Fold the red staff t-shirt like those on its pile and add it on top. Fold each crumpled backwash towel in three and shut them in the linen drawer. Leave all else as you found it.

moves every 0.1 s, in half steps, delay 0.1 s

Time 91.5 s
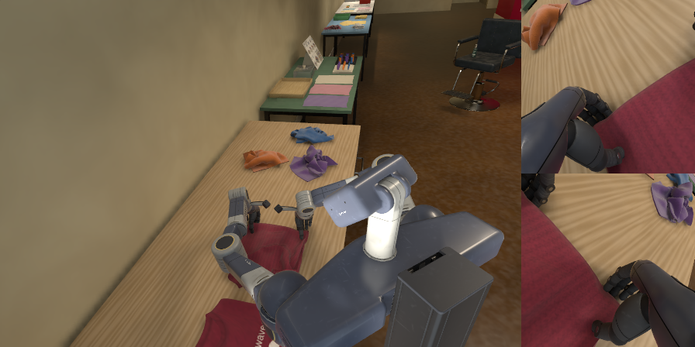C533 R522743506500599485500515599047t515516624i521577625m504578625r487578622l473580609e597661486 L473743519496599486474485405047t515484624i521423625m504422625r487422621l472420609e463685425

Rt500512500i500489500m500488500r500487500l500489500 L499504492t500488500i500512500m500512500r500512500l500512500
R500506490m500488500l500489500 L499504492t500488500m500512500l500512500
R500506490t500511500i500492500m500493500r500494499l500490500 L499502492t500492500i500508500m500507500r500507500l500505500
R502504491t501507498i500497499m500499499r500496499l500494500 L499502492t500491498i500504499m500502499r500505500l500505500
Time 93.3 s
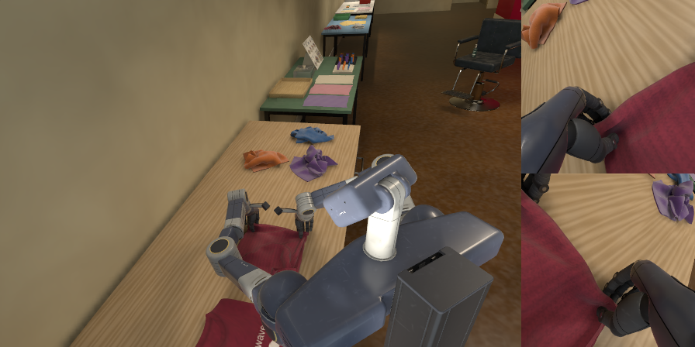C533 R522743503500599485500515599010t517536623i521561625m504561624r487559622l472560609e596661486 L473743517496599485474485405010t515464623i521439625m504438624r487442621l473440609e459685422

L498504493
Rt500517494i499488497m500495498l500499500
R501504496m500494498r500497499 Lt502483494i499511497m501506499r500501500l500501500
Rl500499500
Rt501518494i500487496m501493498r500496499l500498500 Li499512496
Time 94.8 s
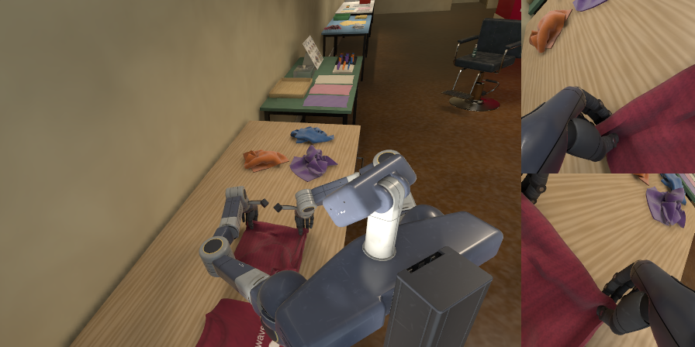C533 R522736501499599488500512599007t517537623i521560625m504559625r487556622l472555609e597656485 L472736515497599488474487404007t515463623i521441625m504441625r487446622l472444609e454682420

R496454479506498499500 L494454478506500499500r500501500
R494452478506498499500e496470492 L495454476506500499500
R494454478504500501500e492472491 L496452479507500498500
R494454478504500501500e495482494 L496454479i500513496
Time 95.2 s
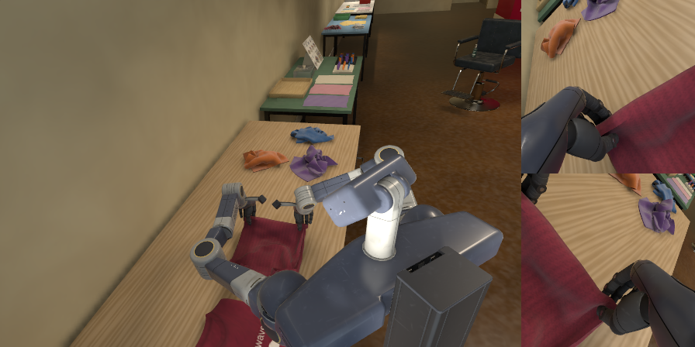C533 R521727498500600492499508600007t517537623i521560625m504559625r487556622l472555609e596650483 L471727511497600492474492404007t515463623i521441625m504441625r487446622l472444609e449679414

R496456479506498499500e498498499 L494454478504500498500l500501500
R496454479506498499500e497500500 L496452479507500498500
R496454475506498499500e494502501 L493454475507498498500t502479492m501507497r500501500
R493454470507498500500e489506502 L491454468507498498500
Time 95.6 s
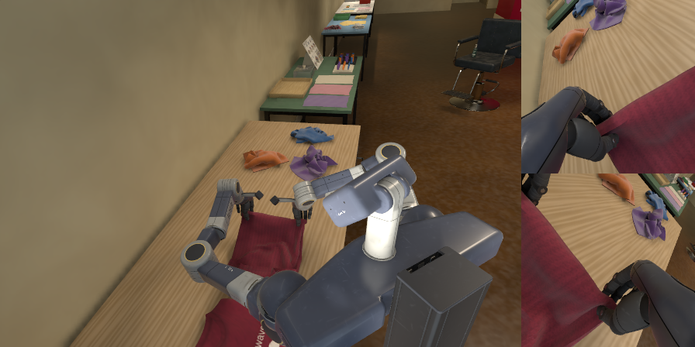C533 R519717494500600496498504600007t517537623i521560625m504559625r487556622l472555609e596648482 L470717507499600496474496404007t515464623i522441626m504441625r487446622l472445609e444675409

R491456466510498500500e486496499 L491454466508498499500
R492454464510496500500e481490496 L492454464508496499500
R492454464510496500500e480502500 L490454463507496498500
R492454464507496500500e478500499 L489452464508496496500e480484463
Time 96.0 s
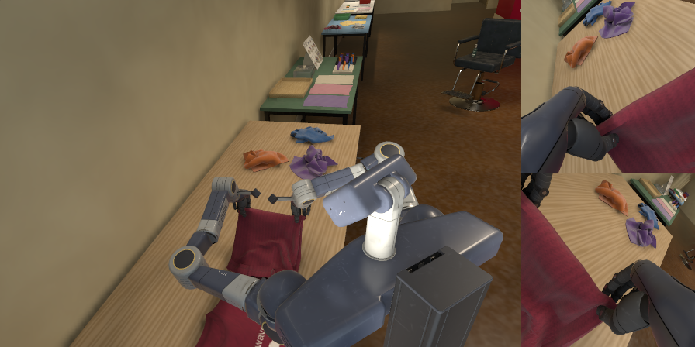C533 R517707487500600503496497600007t517538623i521560625m504559625r487556622l472555609e593647482 L468707501500600503476503403007t515464624i522441626m505441625r487447622l472445609e438672401

R491456466507498500500e475496497 L491454466510496497500e481484461
R492454464510498500500e472498497 L492454464508498499500
R494464471507498500500e478504499 L494464471506498499500t503479492
R498484486503498500500e490504500 L498482486
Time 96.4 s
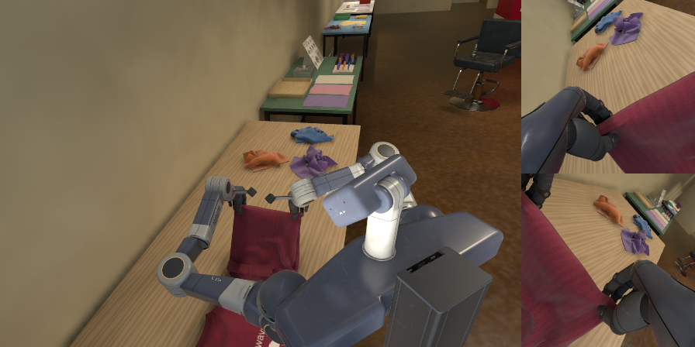C533 R515697480499600509494491599007t517538623i521560625m504559625r487556622l472555609e588646481 L465697493502600509478509403007t515463624i522441626m505441625r487447622l472445609e434669392

Re497502500
Lm500508497r500501500
Ll500501500
Li498513495
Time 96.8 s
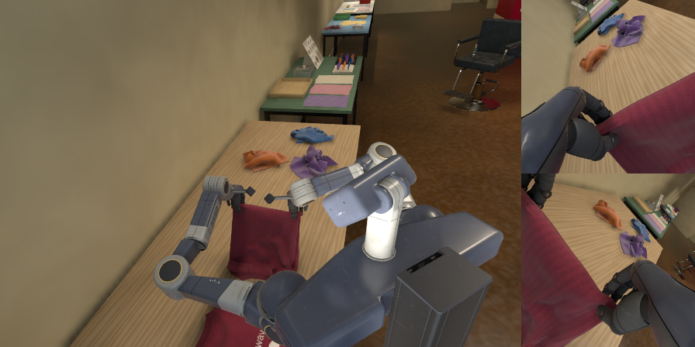C533 R515695478499599510493489599007t517538623i521560625m504559625r487556622l472555609e587647481 L465695492502599510479510403007t515463624i522441626m505441625r487447622l472445609e433668390

Lt503478492
R503494500 L501494498
R503486500e499492502 L503486500e500492503
R503476500e499478502 L503474500t503478491i500514495r501501499e500478503
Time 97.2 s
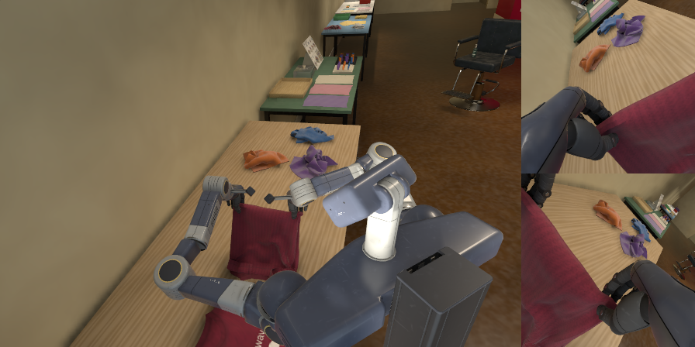C533 R515695478499599510493490599007t517538623i521560625m504559625r487556622l472555609e587646481 L465695492502599510479510403006t514463624i520441626m504442626r487447622l472446609e433668390

R502466497e499466502 L503464500m500508497e502466501
R502454497e500458500 L502456497e502460501
R502444497e501454498 L502446497r500502500e500454503
R501448498e501456498 L501448498l500501500e502456504
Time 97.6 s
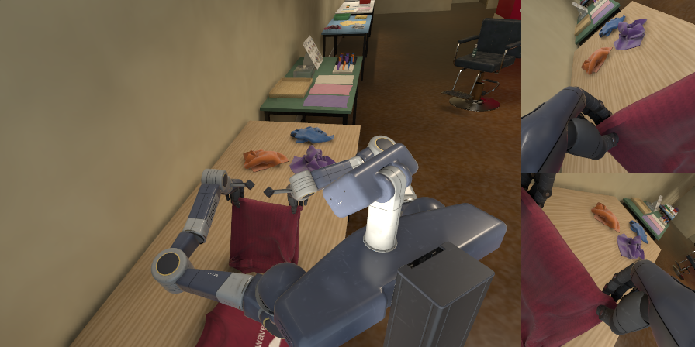C533 R515687478499599510493490599007t517538623i521560625m504559625r487556622l472555609e587639481 L465687492502599510479510403006t515463624i521441626m504442626r488447622l472446609e433661391

R501456498e500462500 L501454498e502460504
R503462500e499466502 L501462498e500464503
R503460500e500462503 L501462498e500462503
R502456497e500458500 L503456500e500458503
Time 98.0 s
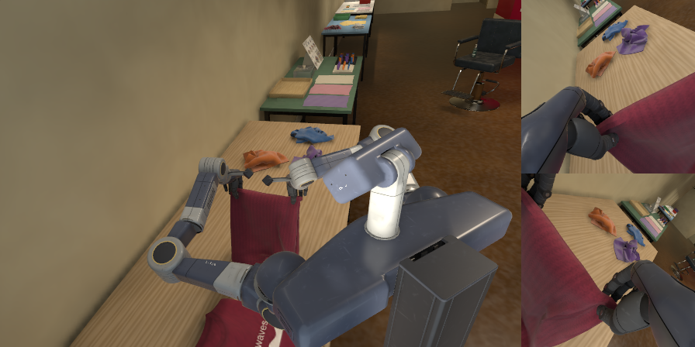C533 R515677478499599510493490599007t517538623i521560625m504559625r487556622l472555609e587630481 L465677492502599510479510403006t515463624i521441626m504442626r487448622l472447609e433652391

R502458497e500460500 L504456498e500460503
R502458497e500462500 L502458497e500462503
R503460500e500462500 L501462498e502464501
R503460500e500462500 L501460498e500464503
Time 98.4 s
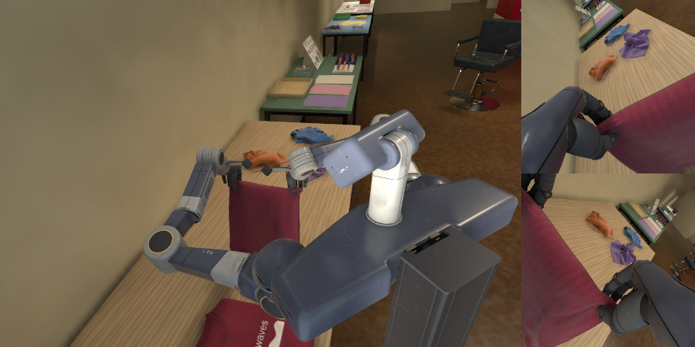C533 R515668478499599510493490599007t517538623i521560625m504559625r487556622l472555609e587621481 L465668492502599510479510403006t515463624i521441626m504442626r487448622l472447609e433643391

R503462500e500462500 L501460498e500464503
R502460497e500462500 L501458498e500462503
R502460497e499464502 L501460498e500462503
R502458497e499462502 L504458498e500460503
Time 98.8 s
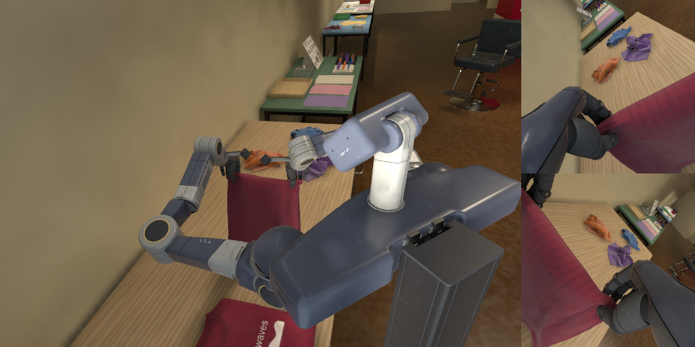C533 R515659478499599510493490599007t517538623i521560625m504559625r487556622l472555609e587612481 L465659492502599510479510403006t515463624i521441626m504442626r487448622l472447609e433634391

R502458497e500460500 L504458498e500460503
R504464498e500464500 L501464498e500464500
R503476500e500470503 L501474498e500472500
R501488498 Le500486503
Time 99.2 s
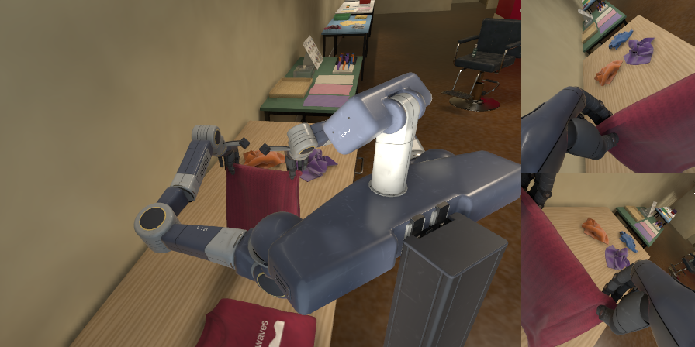C533 R515651478499599511493489599007t517538623i521560625m504559625r487556622l472555609e587604481 L465651492502599510479510403006t515463624i521441626m504442626r487448622l472447609e433625391

hold
L501498498
hold
hold
